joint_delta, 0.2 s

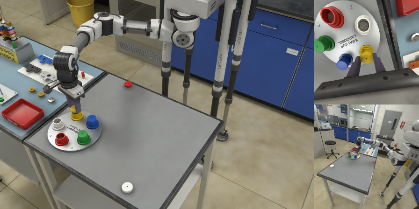R joints 65 96 -84 87 -84 96 -147, 768 -204 67, 0 0 -100, -19 -98 0, 35. Torso joints 522. Base. Camera 1393 579 972, -62 -39 -69, -53 85 0

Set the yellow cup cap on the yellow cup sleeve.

R500496496501496495501497 B500500500
